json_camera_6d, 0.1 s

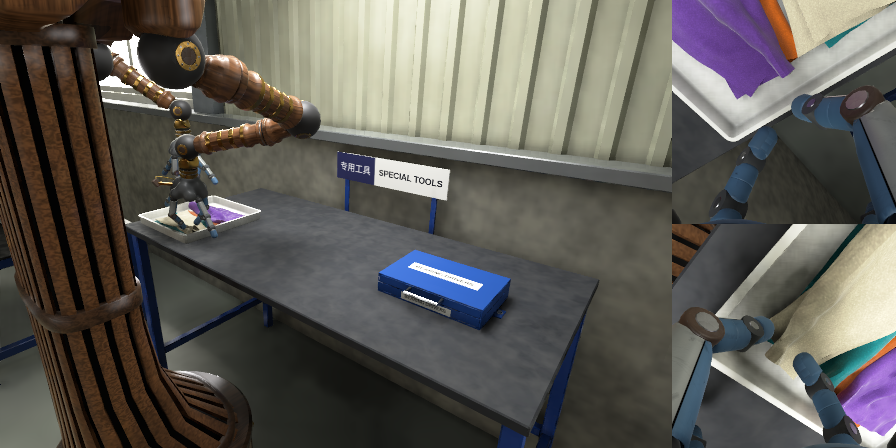R -525 -5 1484, -14 88 45, 64 -27 72, 32, tips 0 -26 179, 146 0 157, 0 26 179, -146 0 158. L -604 -177 1701, -1 93 36, -49 31 -82, 26, tips 0 23 179, 146 0 157, 0 -23 179, -146 0 158. Base. Camera 579, 1 -93 -36
{"right": {"position": [-0.525, -0.005, 1.484], "rotation": [-0.758, -0.386, 0.525, 0.637, -0.269, 0.722], "gripper": 0.032, "thumb": [0.000, -0.026, 0.179], "index": [0.146, 0.000, 0.157], "middle": [0.000, 0.026, 0.179], "ring": [-0.146, 0.000, 0.158]}, "left": {"position": [-0.604, -0.177, 1.701], "rotation": [0.873, 0.179, -0.454, -0.488, 0.308, -0.817], "gripper": 0.026, "thumb": [0.000, 0.023, 0.179], "index": [0.146, 0.000, 0.157], "middle": [0.000, -0.023, 0.179], "ring": [-0.146, 0.000, 0.158]}, "base": [0.000, 0.000, 0.000]}

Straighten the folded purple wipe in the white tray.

{"right": {"position": [-0.525, -0.014, 1.480], "rotation": [-0.758, -0.386, 0.525, 0.637, -0.270, 0.722], "gripper": 0.032, "thumb": [0.000, -0.027, 0.179], "index": [0.146, 0.000, 0.157], "middle": [0.000, 0.026, 0.179], "ring": [-0.145, 0.000, 0.158]}, "left": {"position": [-0.604, -0.177, 1.701], "rotation": [0.873, 0.179, -0.454, -0.488, 0.308, -0.817], "gripper": 0.027, "thumb": [0.000, 0.024, 0.179], "index": [0.146, 0.000, 0.157], "middle": [0.000, -0.023, 0.179], "ring": [-0.146, 0.000, 0.158]}, "base": [0.000, 0.000, 0.000]}
